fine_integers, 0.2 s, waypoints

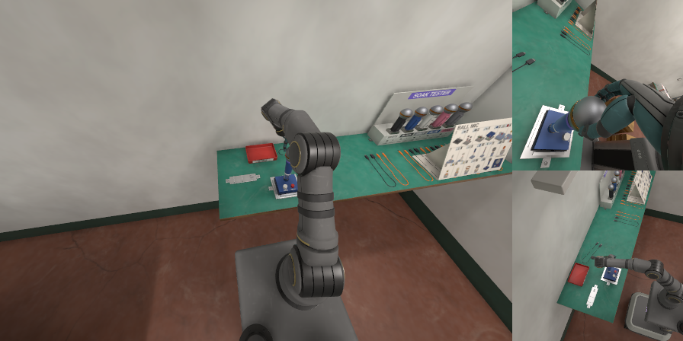R 513 -113 1029, 0 0 -100, -45 -89 0, 53, tips 13 6 104, 20 71 105, 5 71 105. Base. Camera 15 145 1558, 62 -12 -78, -18 -98 0
51280,-11297,102916,-30546,7312,4,5291,1279,577,10442,1979,7140,10545,532,7115,10522,0,0,0

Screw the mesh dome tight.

51367,-11311,102887,-30704,6644,3,5043,1278,625,10442,1976,7141,10545,531,7117,10523,1,-8,-1
